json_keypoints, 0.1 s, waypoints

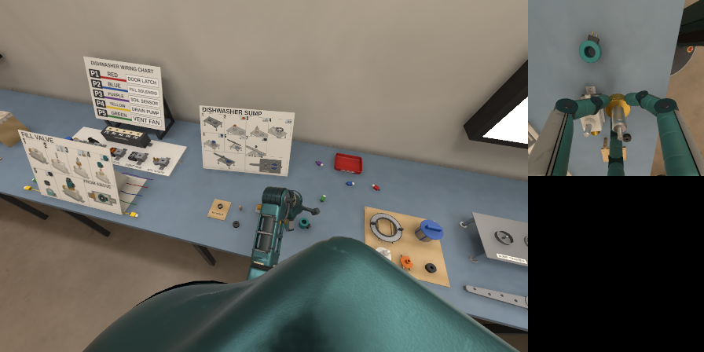R 242 -362 918, 0 4 -100, 11 99 4, 30, tips 0 -19 151, 21 12 151, -23 13 152. Base. Head -49 54. Camera 78 -55 1678, 38 -44 -81, -75 -66 0
{"arm": {"points": [242.2, -366.1, 1038.1, 239.6, -386.2, 917.3, 245.0, -336.9, 919.2], "thumb": [0.0, -19.5, 150.7], "index": [20.5, 11.8, 151.2], "middle": [-22.7, 13.1, 151.6]}, "base": [0.0, 0.0, 0.000], "head": [-0.849, 0.951]}

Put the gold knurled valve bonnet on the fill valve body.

{"arm": {"points": [277.1, -376.1, 1058.1, 278.2, -388.6, 937.5, 276.1, -353.1, 939.0], "thumb": [0.0, 8.1, 134.0], "index": [-15.4, -8.1, 124.3], "middle": [15.1, -8.8, 123.7]}, "base": [0.2, 0.0, 0.000]}
